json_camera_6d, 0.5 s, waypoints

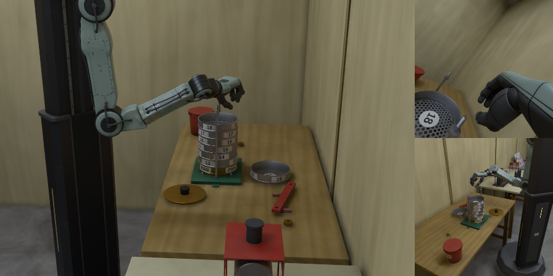R 98 -141 2222, 33 60 72, 50 -76 41, 20, tips 19 37 148, 31 75 150, 8 76 149, -13 48 80. Base. Camera 985, 0 -94 -35
{"arm": {"position": [0.098, -0.141, 2.222], "rotation": [-0.798, -0.228, 0.558, 0.502, -0.764, 0.406], "gripper": 0.020, "thumb": [0.019, 0.037, 0.148], "index": [0.031, 0.075, 0.150], "middle": [0.008, 0.076, 0.149], "ring": [-0.013, 0.048, 0.080]}, "base": [0.000, 0.000, 0.000]}

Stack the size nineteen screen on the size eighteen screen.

{"arm": {"position": [0.170, 0.021, 2.280], "rotation": [-0.660, -0.272, 0.701, 0.619, -0.726, 0.301], "gripper": 0.020, "thumb": [0.019, 0.036, 0.148], "index": [0.031, 0.076, 0.150], "middle": [0.008, 0.076, 0.149], "ring": [-0.013, 0.048, 0.079]}, "base": [0.000, 0.000, 0.000]}
